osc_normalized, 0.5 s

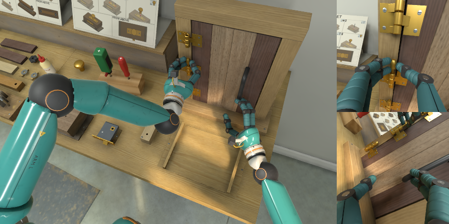R 645 -151 966, 78 63 3, 26 -36 89, 75, tips 0 -46 146, 12 45 146, -12 47 147. L 691 31 1095, 99 11 -7, 11 -99 4, 9, tips 0 15 146, 12 -12 147, -12 -10 147. Base. Camera 179 -178 1714, 44 27 -86, 38 -92 -10

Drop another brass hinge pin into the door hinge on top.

[0.000, 0.000, 0.000, 0.000, 0.000, 0.000, -0.16, 0.000, 0.000, 0.000, 0.000, 0.000, 0.000, 0.000, 0.000, 0.000, 0.000, 0.000, 0.000, 0.000, 0.000, 0.000, 0.77, 0.000, 0.047, 0.012, 0.000, -0.044, 0.008, 0.000, -0.033, 0.004, 0.000, 0.000, 0.000]
